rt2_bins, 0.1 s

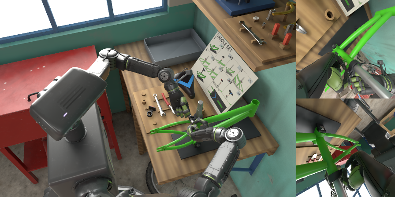R 474 113 992, -11 99 -8, -78 -14 -61, 2, tips 18 34 106, 18 58 108, 7 45 63, -10 41 56, -22 42 51. L 475 140 989, 1 -99 -11, -33 -11 94, 2, tips 18 -34 106, 18 -58 108, 6 -44 68, -10 -42 60, -22 -40 55. Base. Camera 153 -462 1898, 14 64 -75, 96 -28 -5

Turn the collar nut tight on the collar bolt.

0 128 128 128 128 120 128 235 128 127 128 128 128 128 128 128 128 128 128 128 128 128 128 128 128 128 128 128 128 255 128 128 128 128 128 128 128 128 128 128 128 128 128 128 128 128 128 128
